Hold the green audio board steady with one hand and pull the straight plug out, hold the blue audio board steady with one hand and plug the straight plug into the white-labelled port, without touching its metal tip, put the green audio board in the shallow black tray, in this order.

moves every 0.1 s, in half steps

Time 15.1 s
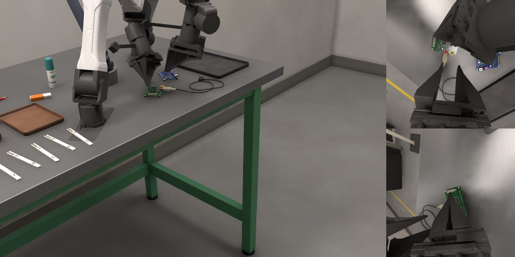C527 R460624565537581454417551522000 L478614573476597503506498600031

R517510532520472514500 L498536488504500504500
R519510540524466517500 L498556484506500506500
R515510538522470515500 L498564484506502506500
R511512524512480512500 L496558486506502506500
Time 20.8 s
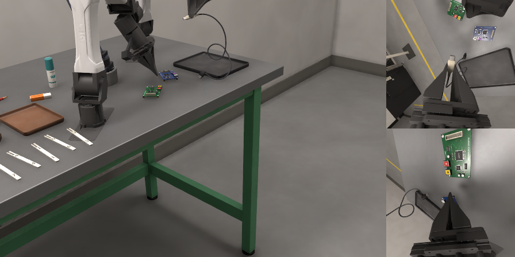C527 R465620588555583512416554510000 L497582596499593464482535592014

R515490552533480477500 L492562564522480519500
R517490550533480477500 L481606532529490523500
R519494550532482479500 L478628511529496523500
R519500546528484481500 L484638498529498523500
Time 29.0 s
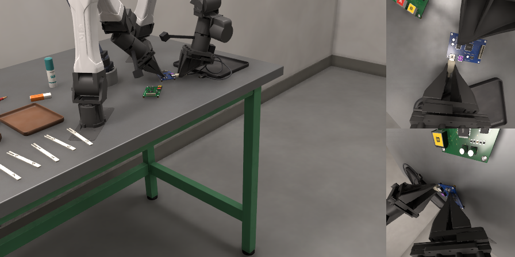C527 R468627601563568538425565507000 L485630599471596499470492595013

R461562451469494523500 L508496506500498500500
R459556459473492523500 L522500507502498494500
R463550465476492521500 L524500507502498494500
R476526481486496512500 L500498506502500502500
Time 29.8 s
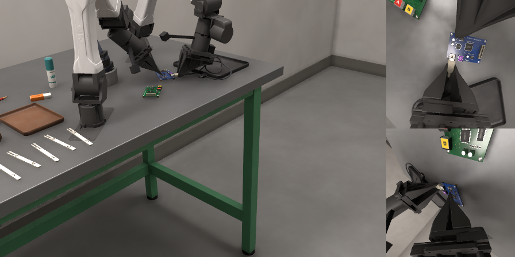C527 R466621598563568538425566506000 L485630600470596500470491595013

hold
hold
hold
R493498462 L500500502500500500540
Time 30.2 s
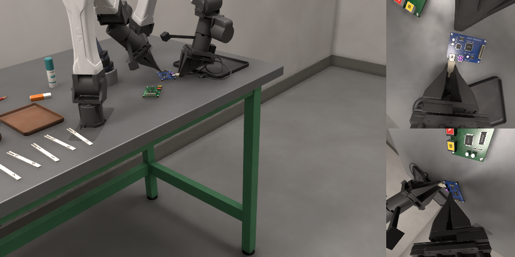C527 R466619597563568538425566506000 L486630600471596500470491595014

R494494422498500504500 L502498502500498500540
R495488384 L504494504500498500540
R503486368498504504500 L504484504500498500520
R515486358498516510500 L506454502500500498500
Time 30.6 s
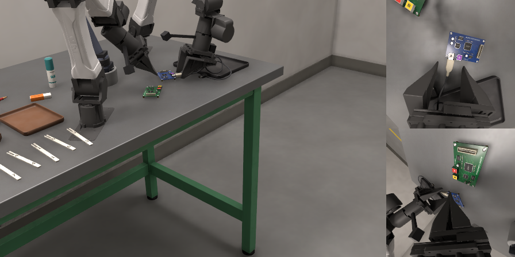C527 R465616578562569537424564508000 L486629601470596500469490595053

R527486359498532516500 L508424498496508496500
R543486373497548526500 L500422482490530490500
R553486383497562532500 L487440466482554486500
R555484387501570536500 L475470455480572484500
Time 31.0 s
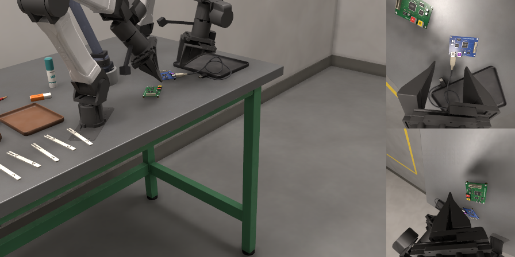C527 R473614557559579518420553529000 L485618597476597499488498599066

R551478387507576536500 L469490449478578485500
R541476379513576534500 L469500447478578483500
R531478371517576534500 L471504447478578483500
R517480366521578532500 L471504447480580480500
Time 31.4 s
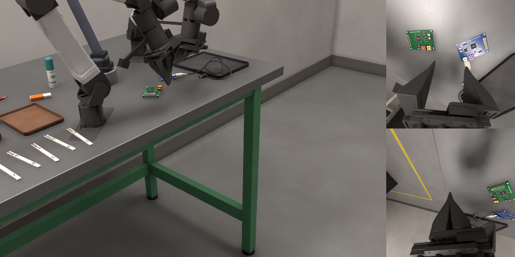C527 R481610536547588501433534566000 L480617588484599494534511593066

R505482370525576529500 L469502449480578480500
R493482386525570523500 L469502449480578480500
R488482408524560517500 L467502449480578480500
R489488444516540510500 L469502447482580480500
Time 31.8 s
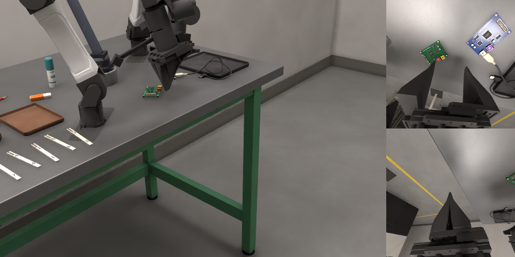C527 R480607517535594498460517590000 L474617580491599488573515566066

L469500445482580480500
L469498445479578478500
L469498447479578478500
L471496447479576476500
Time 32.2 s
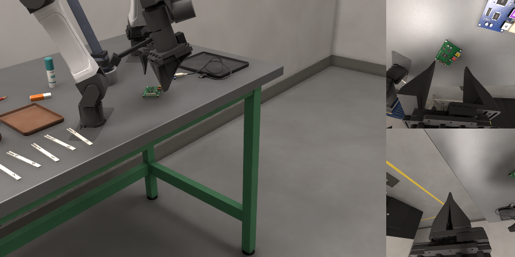C527 R480607515534594498464515592000 L469617571495598479597510524066

L473500451479570478500
L481526460486552484500
L487552476494532490500
L494550490
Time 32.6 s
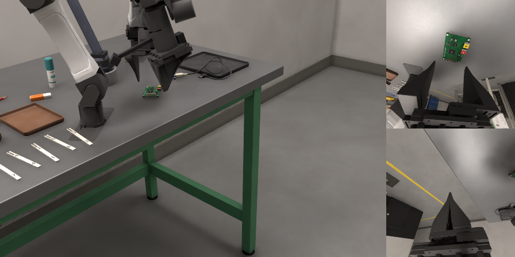C527 R480607515534594498465515592000 L466622565497596473600502495066

hold
L500514500
hold
hold
L506508504496496496500
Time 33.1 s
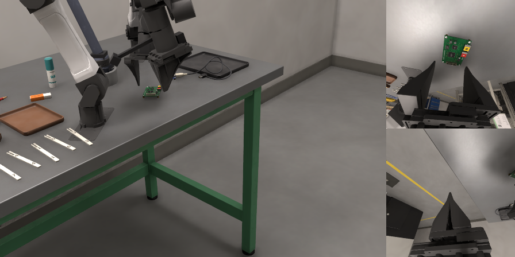C527 R480607515534594498465515592000 L466624564497596473600502494066

L510512506492492494500
L506522508494494494500
L502528504
L502528502498498498500
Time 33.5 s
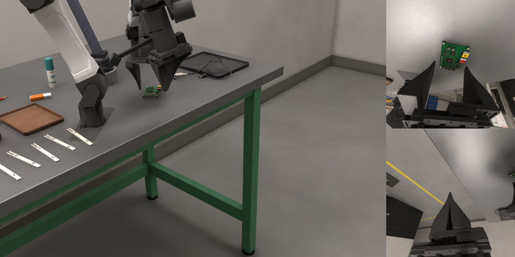C527 R480607515534594498464515592000 L466628565500596471600499497066

L502522500
hold
L502510500
hold
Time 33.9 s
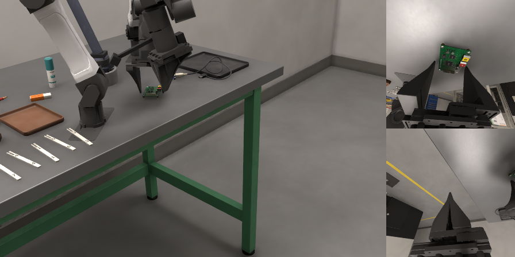C527 R480607515534594498465515592000 L466630565500595469600499497066

hold
L502508504502500500476
hold
hold
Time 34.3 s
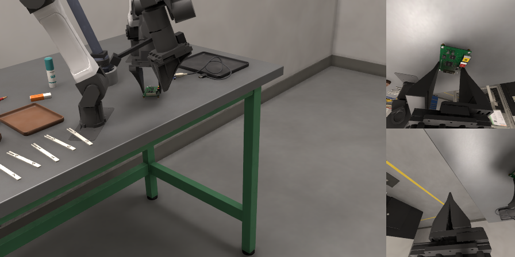C527 R480607515534594498465515592000 L467630565500595469600499497049

L500508502
hold
L502508502
L502500502502500500490
L504464502502498500500
L512424508500496500500
L529406531498484498500
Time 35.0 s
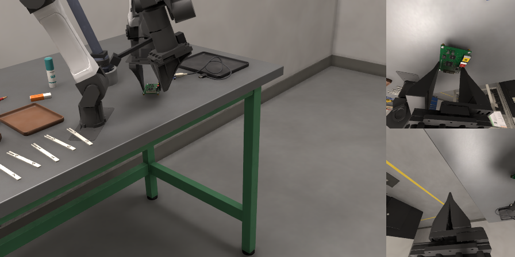C527 R480607515534594498465515592000 L467626566500596471600499498048

L549414561496472498500
L566440584496460496500
L576468600496452496500
L581492616498448498500
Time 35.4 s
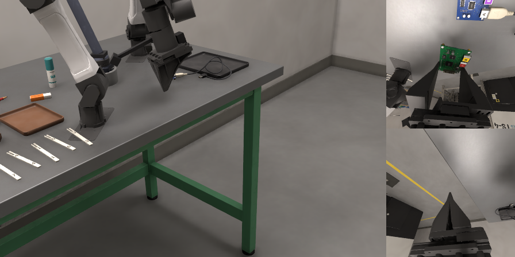C527 R480607515534594498465515592000 L477615578508595469598498519048

R498498500 L587504622500446498500
L587502622500446498500
L587494618498446498500
L585490618498446498500
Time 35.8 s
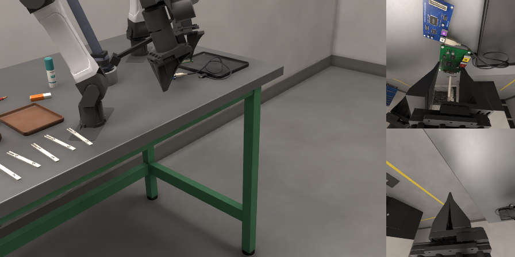C527 R479607515533594498465515592000 L492615598518595473587497548048

L585492618498446496500
L583496620500446496500
L581502622500448498500
L577522614500450500500
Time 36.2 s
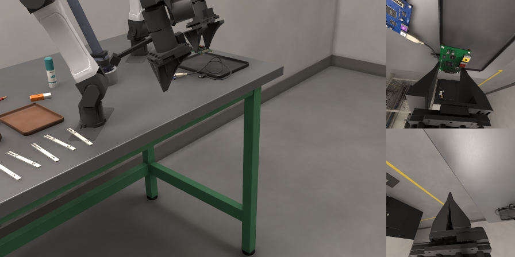C527 R479607515533594498465515592000 L507615618527594480568496573048

L566544598502458500500
L542562565502472500500
L519568532
L504552510
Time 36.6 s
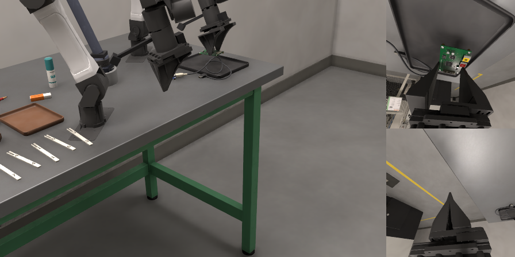C527 R479607515533594498465515592000 L516623630531594486553495585048

hold
L502510502
hold
L500506502
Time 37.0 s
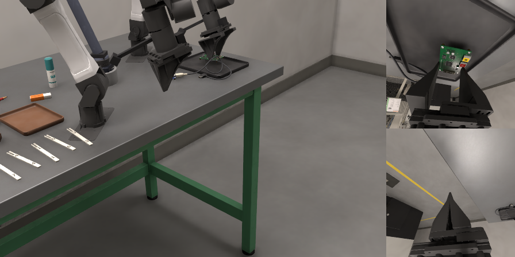C527 R479607515533594498465515592000 L516626630531594486552495585048

L498516502498500502500
L496526500
L494536502498502502500
L494538504500500502500
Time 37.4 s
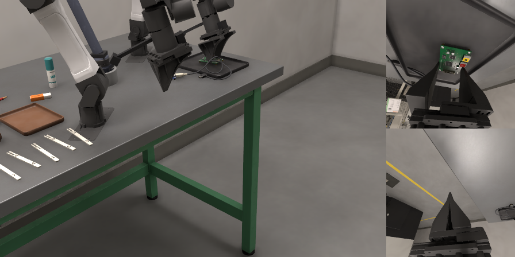C527 R479607515533594498465515592000 L515630630530594485553497585048

L494530504500500502500
hold
hold
L496512502500500502517
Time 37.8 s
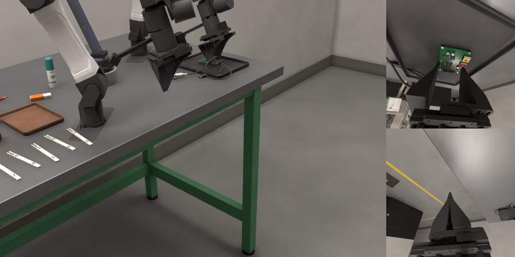C527 R479607515533594498465515592000 L515630630530594484553497585048

L498498502498498500500
L500494500
L500486502
L500452504
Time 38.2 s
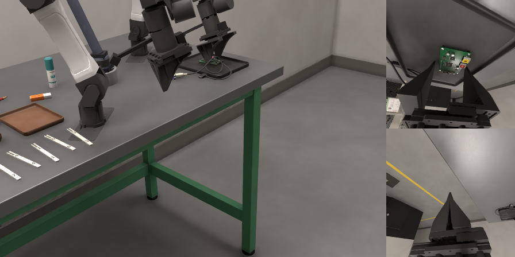C527 R479607515533594498465515592000 L515630631529594485552498585065

L498416510498496498500
L491400530498490496500
L479412549498484498500
L475446545
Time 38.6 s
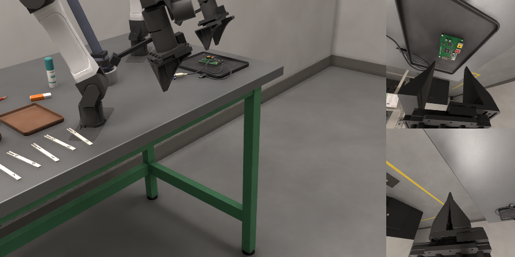C527 R479607515533594498465515592000 L513616635531594485548498588065

L483474526
L494488510
hold
R500498500502502500540
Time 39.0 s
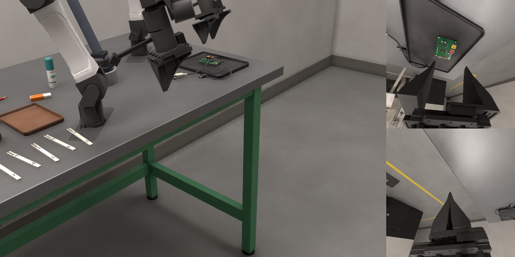C527 R479607515533594498465515592000 L511613639530594487545498589065

R500498500502502500540
R500498500502502500540
R500498502500502500538
hold
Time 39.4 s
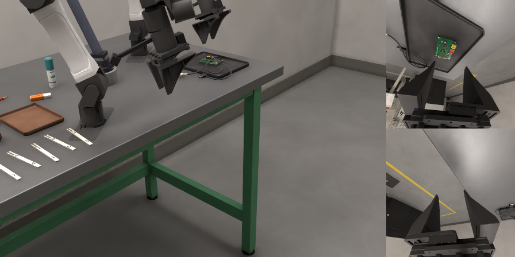C527 R479607515533594498465514593066 L511613639530594487545498589065

hold
hold
hold
hold
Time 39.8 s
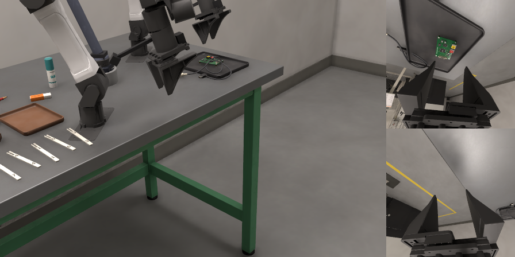C527 R479607515533594498465514593066 L511613639530594487545498589065

hold
hold
hold
hold
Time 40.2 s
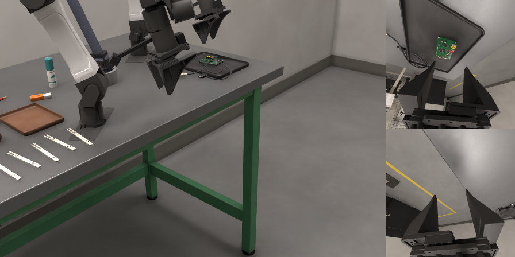C527 R479607515533594498465514593066 L511613639530594487545498589065

done
